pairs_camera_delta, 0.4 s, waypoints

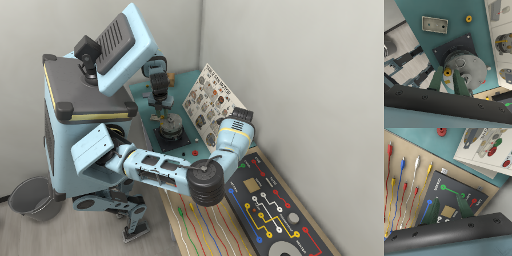R 172 104 959, -3 67 74, 48 -64 60, 42. L -148 -62 1121, -3 67 75, 97 19 -13, 26. Base. Camera 1794, 3 -66 -75

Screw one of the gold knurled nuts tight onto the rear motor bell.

R: position x=+0 y=+0 z=+0 rotation rx=+0.1 ry=-0.1 rz=+0.1 | L: position x=+0 y=+0 z=-1 rotation rx=+1.4 ry=-36.6 rz=-41.4 | base forward=+0 left=+0 turn_left=+0.0
